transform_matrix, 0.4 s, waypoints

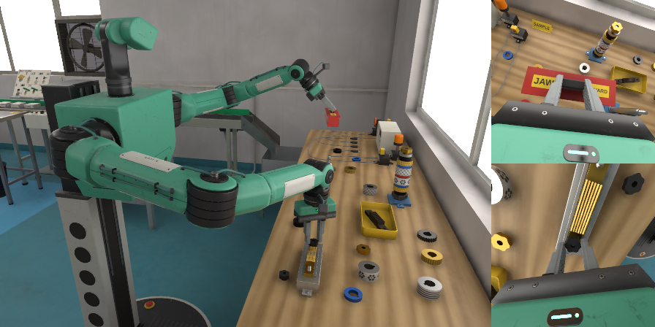R 657 -25 889, 1 0 -100, -89 -45 -1, 27. L 676 546 1166, 68 8 -73, 11 -99 0, 35. Base. Camera 694 -945 1467, -24 91 -35, 97 25 -1
right matrix: 0.449 -0.894 0.011 0.657 -0.894 -0.449 0.004 -0.025 0.001 -0.012 -1.000 0.889; gripper: 0.027
left matrix: 0.725 0.114 0.679 0.676 0.085 -0.993 0.076 0.546 0.683 0.002 -0.730 1.166; gripper: 0.035
base: 0.000 0.000 0.000

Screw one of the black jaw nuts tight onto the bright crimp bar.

right matrix: 0.435 -0.900 0.010 0.657 -0.900 -0.435 0.005 -0.025 0.000 -0.011 -1.000 0.889; gripper: 0.038
left matrix: 0.725 0.114 0.680 0.676 0.085 -0.993 0.076 0.546 0.684 0.002 -0.730 1.166; gripper: 0.025
